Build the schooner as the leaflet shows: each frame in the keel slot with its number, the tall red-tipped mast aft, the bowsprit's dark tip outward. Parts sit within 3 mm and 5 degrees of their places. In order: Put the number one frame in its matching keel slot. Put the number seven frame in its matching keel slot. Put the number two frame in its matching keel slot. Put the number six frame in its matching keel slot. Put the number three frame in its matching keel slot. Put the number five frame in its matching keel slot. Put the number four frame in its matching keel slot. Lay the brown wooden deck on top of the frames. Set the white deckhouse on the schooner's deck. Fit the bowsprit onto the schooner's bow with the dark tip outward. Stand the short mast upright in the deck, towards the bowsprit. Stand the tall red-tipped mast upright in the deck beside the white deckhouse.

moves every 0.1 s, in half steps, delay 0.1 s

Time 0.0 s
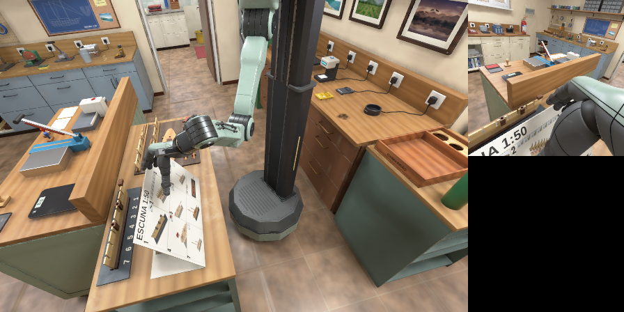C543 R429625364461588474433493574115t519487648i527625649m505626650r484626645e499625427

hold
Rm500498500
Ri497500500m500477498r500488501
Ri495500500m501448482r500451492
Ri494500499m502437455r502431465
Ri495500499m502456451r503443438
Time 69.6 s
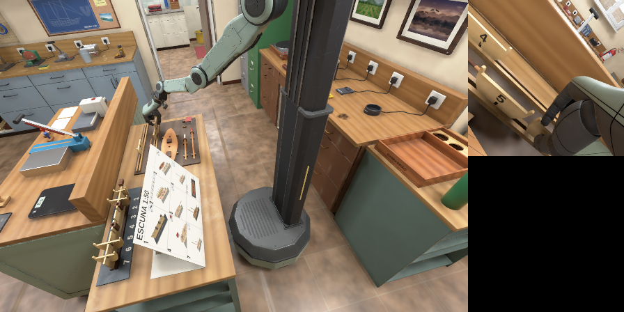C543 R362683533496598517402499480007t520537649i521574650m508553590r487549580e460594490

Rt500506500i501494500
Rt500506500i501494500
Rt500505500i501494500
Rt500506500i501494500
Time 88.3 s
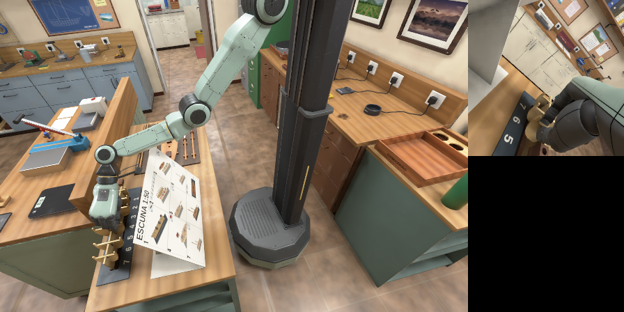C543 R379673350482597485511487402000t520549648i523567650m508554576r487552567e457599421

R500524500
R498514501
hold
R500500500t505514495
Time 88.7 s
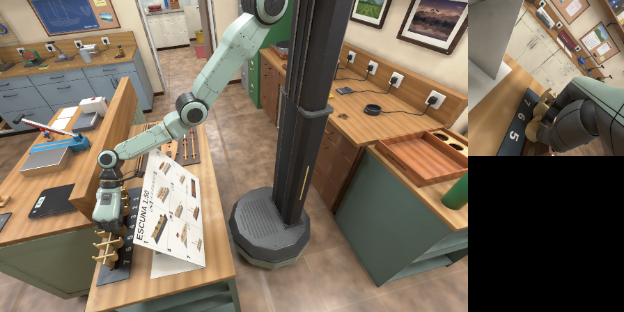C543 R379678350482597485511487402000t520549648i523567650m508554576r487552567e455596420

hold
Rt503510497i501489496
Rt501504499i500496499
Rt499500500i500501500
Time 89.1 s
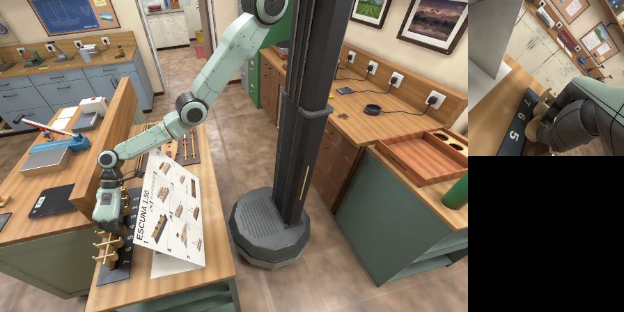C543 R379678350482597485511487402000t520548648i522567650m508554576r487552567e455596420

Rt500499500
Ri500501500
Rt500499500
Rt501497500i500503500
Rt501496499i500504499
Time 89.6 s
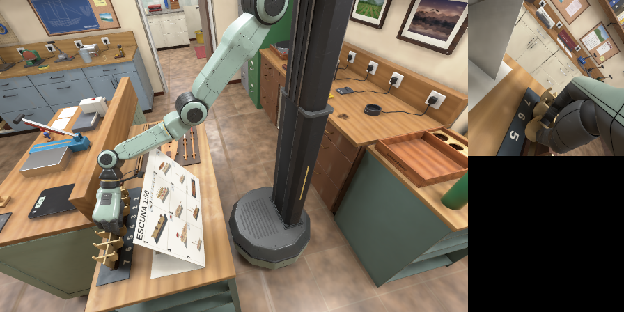C543 R379678350482597485511487402000t520546649i522569650m508554576r487552567e455596420

Rt500497500i500503500m500500501r500499501
Rt499497500i499500500m500498505r500498506
R500498500502498499500i499499500m500499504r500497508
R503484500507496500500m500499508r500497508
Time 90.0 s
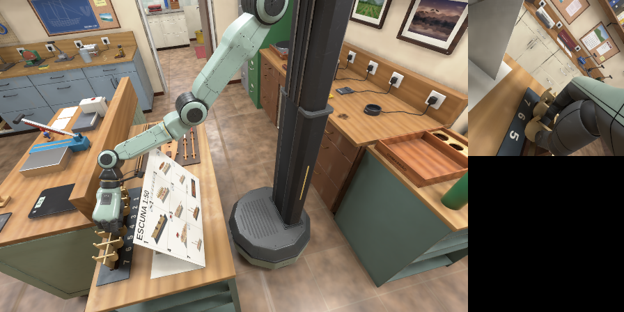C543 R379678350482597485511487402001t520542648i522572650m508553578r487551569e455596420

R504466499511492502500t500499500m500500506r500499506
R506450498516488501500m500500504r500500504
R506440498517488500500m500500503
R501440502512492499500
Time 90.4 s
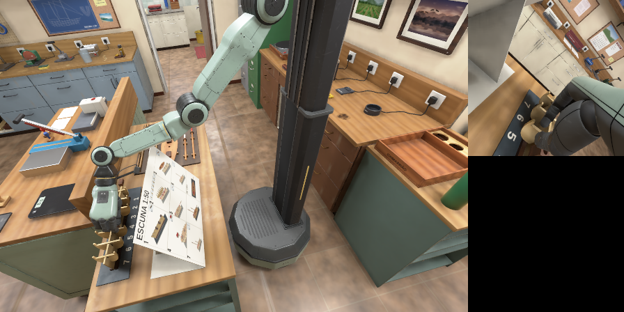C543 R380671350483598491517494402002t520541648i521571650m508552585r487548579e456597418

R500448513506500498500m499500503
R491464544503516500500m499500503
R485484579500528500500
R480494606499538498500
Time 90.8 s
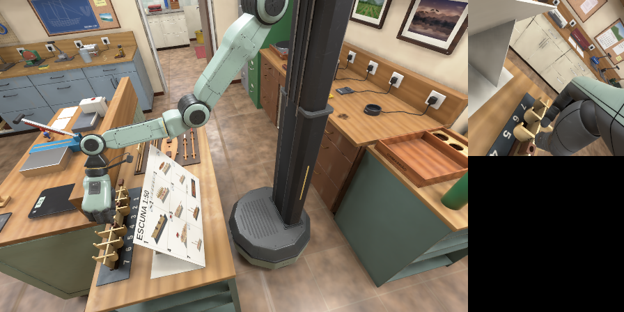C543 R379660354482598498515500401002t520541648i521571650m508552589r487549579e458599420

R475498619500544500500
R476502624500546500500
R476502624502546499500
R475500622502546499500
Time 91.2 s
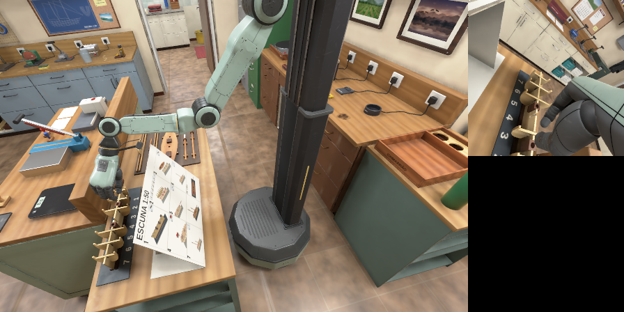C543 R374659379483598502484499401002t520541648i521571650m507552590r487549579e467609432

R473500623503548500500
R474500625503548500500
R475500622501546502500
R473500623501546502500
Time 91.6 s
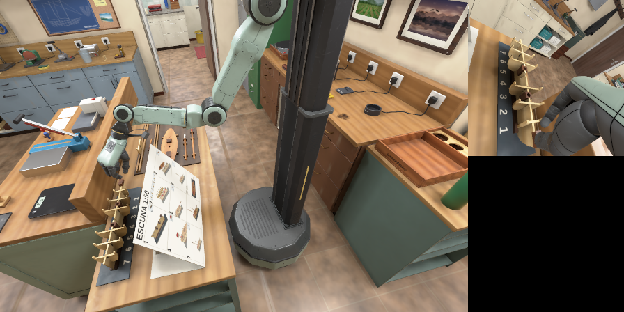C543 R369659407485599508450500413002t520541648i521571650m507552590r487549579e472613442

R473500623502546499500
R473498623502546499500
R473498623501546502500
R473498623501546502500
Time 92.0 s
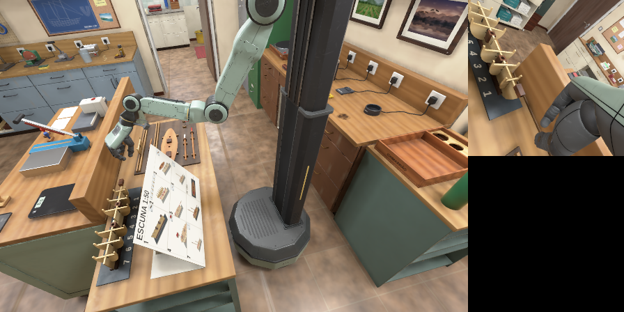C543 R363659434490599512423500436002t520541648i521571650m507552590r487549579e474615449

R475500622503546500500
R474506615503544500500
R476516604503538500500
R482534576503528500500
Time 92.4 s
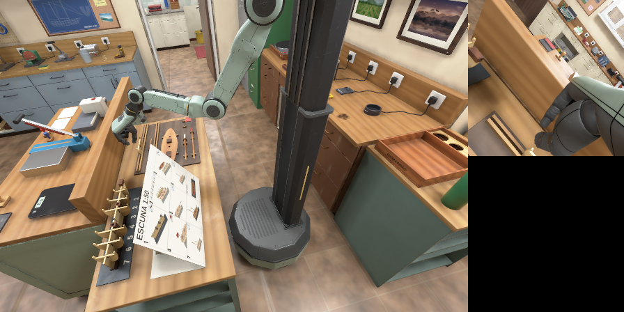C543 R358659461494599515406500466002t520541648i521571650m507552590r487549579e472613455

R489552548503518500500
R495552524503508500500
R498538507
R500520500501500502500
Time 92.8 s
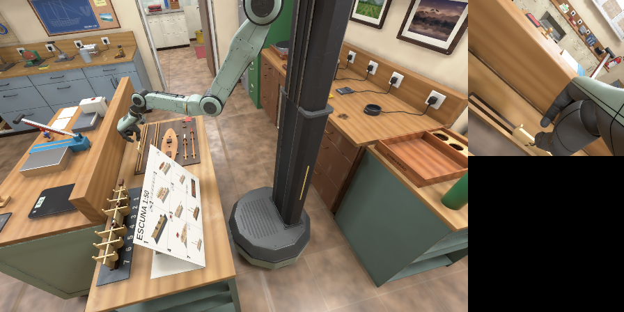C543 R355668473497599516402501480002t520541648i521571650m507552590r487549579e470612458

hold
hold
R497516500t500497500i500503500
R497530500t500496500i500504500
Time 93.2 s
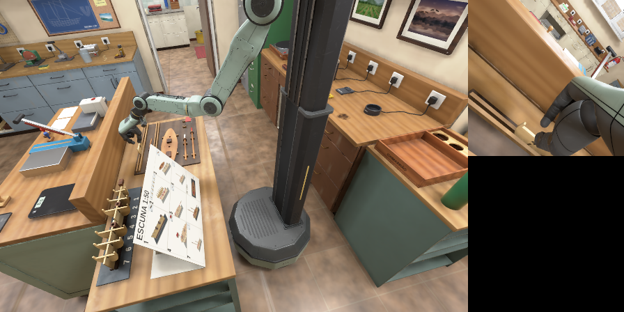C543 R355671473497599517402500480002t520541648i521571650m507552590r487549579e470612458

R498536501i499503500
R498536504501500502500
R500534503
R501528502
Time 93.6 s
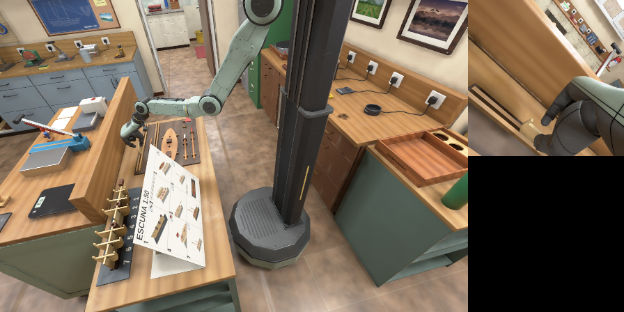C543 R355678474497598517402500480007t520537648i521574650m507552590r487549579e469611458

R500516500
hold
hold
hold
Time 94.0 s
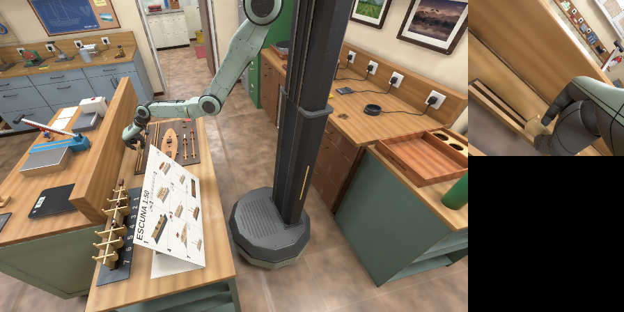C543 R355682474496598517402500480007t520537648i521574650m507552590r487549579e469611458

Rt500503500i500498500
Rt500505500i500496500
hold
Rt500504500i501496500
Rt500503500i501496500
